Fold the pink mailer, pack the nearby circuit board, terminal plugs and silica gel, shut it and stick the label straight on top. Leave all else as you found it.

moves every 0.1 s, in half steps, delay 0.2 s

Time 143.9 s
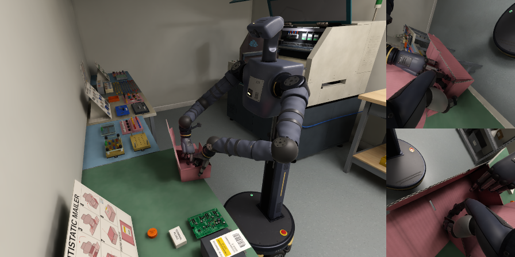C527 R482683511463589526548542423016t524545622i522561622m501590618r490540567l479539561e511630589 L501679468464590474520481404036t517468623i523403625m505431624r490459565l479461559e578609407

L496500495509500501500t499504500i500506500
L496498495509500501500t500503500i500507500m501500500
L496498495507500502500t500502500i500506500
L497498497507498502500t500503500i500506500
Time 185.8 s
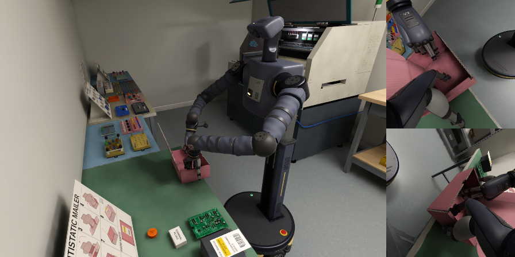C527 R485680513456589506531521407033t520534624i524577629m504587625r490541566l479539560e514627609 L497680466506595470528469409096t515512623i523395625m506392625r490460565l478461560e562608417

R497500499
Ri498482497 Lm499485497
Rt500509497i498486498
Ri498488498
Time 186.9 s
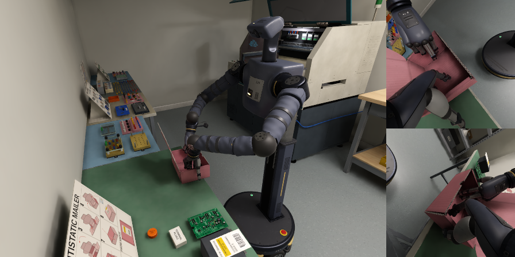C527 R485679512457590502531518407033t516527624i525567627m507582625r490540566l479539560e514627610 L497680467506595470528470409096t515512623i523395625m506392625r491460566l478461560e562608417

R496500506495500497500t500499500m500495500 Lm499488498r500500501
R493502504495500497500m500495500
R493502504495500497500m500495500
R495500504495500497500m500495500
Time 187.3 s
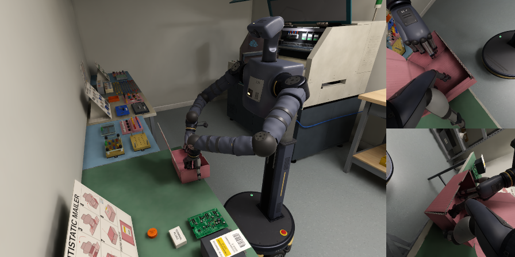C527 R486678513458591498531513406030t515526624i524565627m506575625r490540566l479539560e515627612 L497680467506595470528469409096t515512623i523395625m506392625r490460566l478461560e562608417

R495500504495500497500m500496500 Lm500489499
R495500504495500497500m500496500
R495502504495500497500m500496500
R495502504495500497500m500496500 Lm499489499r500500499
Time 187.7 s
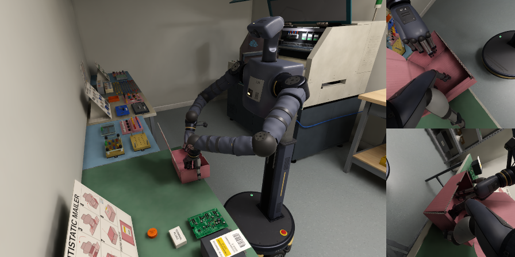C527 R485678513459591494532508406027t515525624i524564627m506569625r490540566l479539560e516627613 L497680467506595470528470409096t515512623i523395625m506392625r490460567l478461560e562608417

R495502504497500497500m500496500
R495500504497500499500m500495500 Lm499490499
R495502504497500499500m500495500
Rm500495500
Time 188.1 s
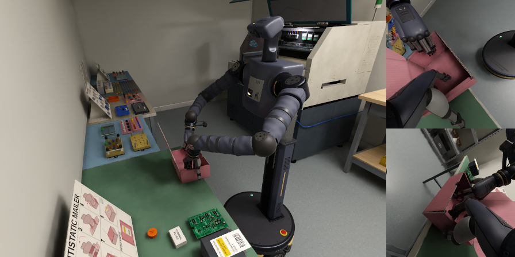C527 R485677513460591491532504405024t515525624i524563627m506564625r490540566l479539560e516626615 L497680467506595470528470409096t515512623i523395625m506393625r490460566l478461560e562608417

R496504501m500495500 Lm500490498
Rt501509498i499492497m500497498r500500499
Rt503526491i497484494m499490494r500500497l501501498
Rt505539482i496477490m499483490l501500497 Lm500491499
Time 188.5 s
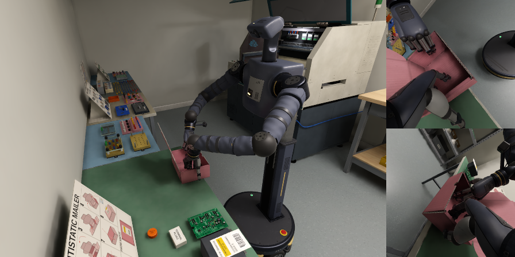C527 R485677513461591490532503405021t515526624i524562626m506560626r490540566l479539560e517626615 L497680467506595470528470409096t515512623i523395625m506392625r490460566l478461560e562608417

Rt505541480i496475489m499481489r500500497l501500497
Ri496475489m498480489r500500497l501500497
Rr500500497
Rm501484492r500500497l500500498 Lm499492500
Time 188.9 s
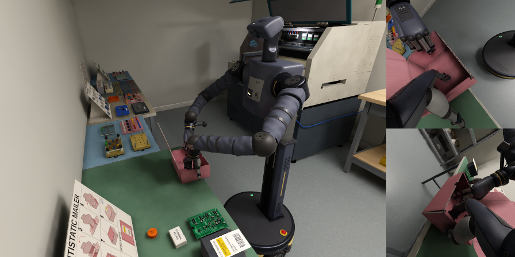C527 R485677513461591490532503405012t514531623i521559625m504557623r490540563l479539557e517626615 L497681467506595470528470409096t515512623i523395625m506393625r490460566l478461560e562608417

Rt506536481i497482492m499485493r500500497l500500498
hold
R499506496m498485492r500501497l500501498
R499512498t504537480i494483492
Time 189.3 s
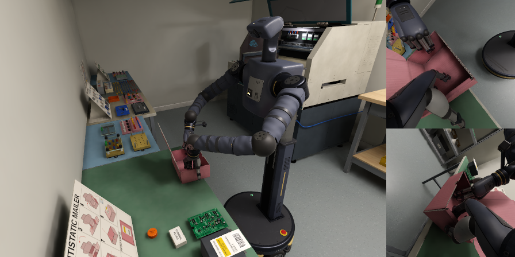C527 R485677514461591490532504405003t516535623i525553624m507553623r490540559l479539554e517626615 L497681467506595470528469409096t515512623i523395625m506394625r490460566l478461560e562608417

R501518497
R499526498t504538479i494484492r499501499l500501499
R499530496 Lm500491499
R499536496t506538479i495483491m499486491r499501499l500501499 Lm501491499
